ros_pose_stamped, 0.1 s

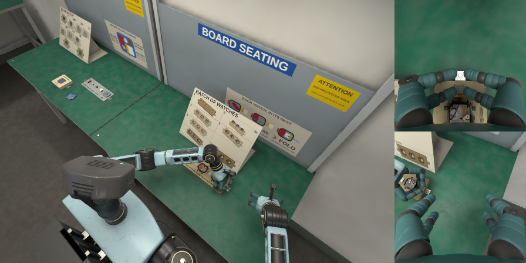R 483 -326 985, 51 25 -82, 43 -90 -1, 87, tips 19 -52 131, 19 52 131, -19 52 131, -19 -52 131. L 491 -156 849, 0 -56 -83, -100 -1 0, 8, tips 19 12 109, 19 -12 109, -19 -13 109, -19 13 109. Base. Camera 63 -309 1891, 46 38 -81, 64 -77 0
right_pose: {position: {x: 0.4826, y: -0.3262, z: 0.9849}, orientation: {x: -0.931, y: -0.207, z: -0.292, w: 0.069}}
right_gripper: {position: 0.0874}
right_thumb: {thumb_x: 0.0186, thumb_y: -0.0519, thumb_z: 0.1313}
right_index: {index_x: 0.0186, index_y: 0.0517, index_z: 0.1312}
right_middle: {middle_x: -0.0186, middle_y: 0.0521, middle_z: 0.1310}
right_ring: {ring_x: -0.0186, ring_y: -0.0517, ring_z: 0.1309}
left_pose: {position: {x: 0.4913, y: -0.1556, z: 0.8491}, orientation: {x: 0.680, y: -0.673, z: 0.206, w: 0.207}}
left_gripper: {position: 0.0080}
left_thumb: {thumb_x: 0.0186, thumb_y: 0.0122, thumb_z: 0.1088}
left_index: {index_x: 0.0186, index_y: -0.0119, index_z: 0.1090}
left_middle: {middle_x: -0.0186, middle_y: -0.0128, middle_z: 0.1094}
left_ring: {ring_x: -0.0186, ring_y: 0.0129, ring_z: 0.1094}
base: {forward: 0.0000, left: 0.0000, turn_left: 0.000}

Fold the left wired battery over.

right_pose: {position: {x: 0.4826, y: -0.3265, z: 0.9847}, orientation: {x: -0.931, y: -0.207, z: -0.292, w: 0.068}}
right_gripper: {position: 0.0873}
right_thumb: {thumb_x: 0.0186, thumb_y: -0.0516, thumb_z: 0.1312}
right_index: {index_x: 0.0186, index_y: 0.0520, index_z: 0.1311}
right_middle: {middle_x: -0.0186, middle_y: 0.0517, middle_z: 0.1310}
right_ring: {ring_x: -0.0186, ring_y: -0.0510, ring_z: 0.1311}
left_pose: {position: {x: 0.4930, y: -0.1524, z: 0.8577}, orientation: {x: 0.655, y: -0.643, z: 0.282, w: 0.279}}
left_gripper: {position: 0.0082}
left_thumb: {thumb_x: 0.0186, thumb_y: 0.0124, thumb_z: 0.1095}
left_index: {index_x: 0.0186, index_y: -0.0122, index_z: 0.1092}
left_middle: {middle_x: -0.0186, middle_y: -0.0123, middle_z: 0.1093}
left_ring: {ring_x: -0.0186, ring_y: 0.0128, ring_z: 0.1093}
base: {forward: 0.0000, left: -0.0002, turn_left: 0.000}
